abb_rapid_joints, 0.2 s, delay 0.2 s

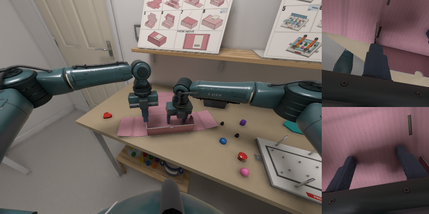R joints 94 20 -100 88 -93 77 -123, 510 -45 16, 15 3 -99, 20 -98 0, 71. L joints 97 29 -93 94 103 -92 77, 450 96 79, -12 -3 -99, 22 -98 0, 0. Torso joints 251. Base. Camera 113 6 412, 79 6 -61, 7 -100 0
T_ROB_R: MoveAbsJ [93.9,20.2,-100.0,88.1,-93.5,76.6,-122.9], vmax, fine, tool0;
T_ROB_R: g_MoveTo 70.8;
T_ROB_L: MoveAbsJ [97.5,29.3,-93.1,93.7,103.4,-91.8,77.1], vmax, fine, tool0;
T_ROB_L: g_MoveTo 0.0;
Set_torso [251.2];
Set_base [0.0,0.0,0.0];

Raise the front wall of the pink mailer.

T_ROB_R: MoveAbsJ [93.1,19.9,-100.9,87.7,-93.9,76.4,-123.7], vmax, fine, tool0;
T_ROB_R: g_MoveTo 71.3;
T_ROB_L: MoveAbsJ [99.3,26.3,-94.4,83.1,93.2,-89.1,69.4], vmax, fine, tool0;
Set_torso [250.2];
Set_base [-0.1,0.0,0.0];
